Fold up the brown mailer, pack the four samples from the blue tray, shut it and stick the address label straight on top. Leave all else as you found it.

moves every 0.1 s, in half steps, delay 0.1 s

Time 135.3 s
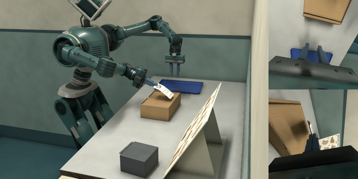C519 R534638653586535463532406487000e470597602 L563638696500600500408500540029e540567766

R491520473 L459510392500498500500
R494538491 L461508394e498502405
R493544503 L464508399e491502404
R485542507 L462510397e487508401
R485536505 L461514395e481514402
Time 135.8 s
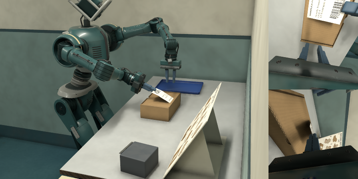C519 R531645649587534463532406487000e467600600 L553641669500600500408500539029e540568744

R489532504 L462518399500498500500
R494530501 L462530401
R496524501 L466540411
R498514500 L479554445
L492562479
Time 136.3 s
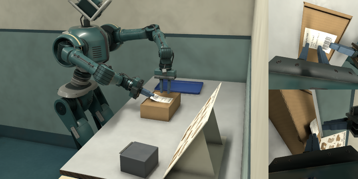C519 R529653650587534463532406487000e467605601 L543648644500600500408500539029e533575719

R500500502 L502554500e499526496
R500500502500500500514 L502538502e500516498
R500494502 L500518502e500504500
R494486503
R471480506503498504500e496486491
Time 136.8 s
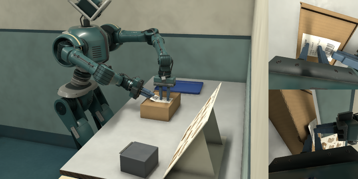C519 R529652650586534463531406487013e467605601 L543656643500600500408500538029e532581715

R446476504504498509500e489484484 L500514502
R453476479508500519500e470468463 L496496503
R474480452510502529500 L489478506
R482478438512500532500 L459470518
R481478436512500532526 L432480528
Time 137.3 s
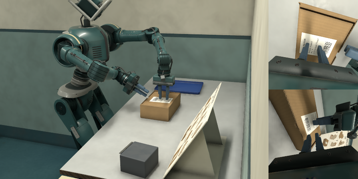C519 R520647644580549466546413481014e461599594 L541654644500600500408500538029e532579716

R480476429512500532500 L445502523
R481476422512500532500 L479520508
R481474414514500532500 L498530500
R482472410514500532500e407450471 L500532500
R480470408512500532500e414454478 L500520500e497504496
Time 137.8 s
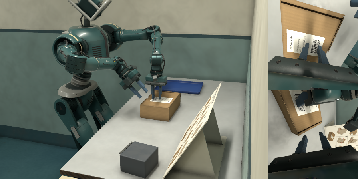C519 R515640624562574474568433472040e438585581 L532656648500600500408500538029e534577720

R480472410512500532500
R482474408512502532500
R483478414512500530500
R489484445508500519500
R496494478503500507500
